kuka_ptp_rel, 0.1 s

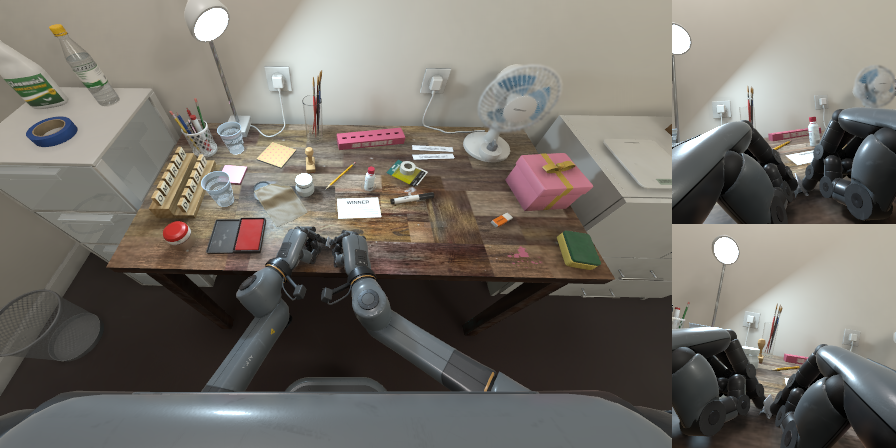R joints -1 26 -52 92 -78 -36 134, 495 2 10, 58 43 -69, 81 -22 54, 0, tips 24 43 81, 23 46 124, 6 44 75, -13 40 67. L joints -16 10 -27 93 -45 8 80, 501 39 11, 44 -63 -64, -84 -4 -54, 0, tips 24 -44 81, 23 -47 124, 6 -44 75, -13 -40 67. Torso joints 638. Base. Head 0 55. Camera 122 0 633, 57 0 -82, 0 -100 0

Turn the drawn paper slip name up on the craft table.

L: PTP_REL {A1 -0.01, A2 0.15, A3 0.05, A4 0.05, A5 0.07, A6 0.05, A7 0.06}
